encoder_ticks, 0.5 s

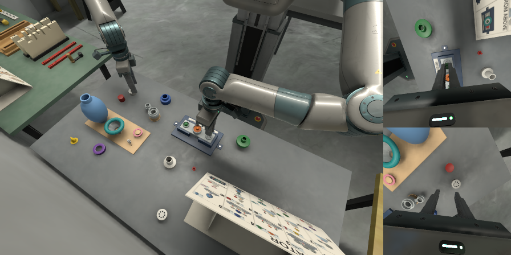R joints 73 65 -106 119 -114 66 -72, 451 -367 78, 0 0 -100, -74 -67 0, 49. L joints 62 25 -88 110 -117 89 -7, 490 60 90, 0 0 -100, 100 -2 0, 10. Torso joints 763. Base. Camera 826 200 713, -43 -29 -86, -52 85 -2
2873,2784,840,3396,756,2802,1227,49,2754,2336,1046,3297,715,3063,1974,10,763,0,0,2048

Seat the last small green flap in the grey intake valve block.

2859,2814,803,3340,751,2732,1130,49,2740,2331,1038,3283,696,3047,1974,0,763,0,0,2048
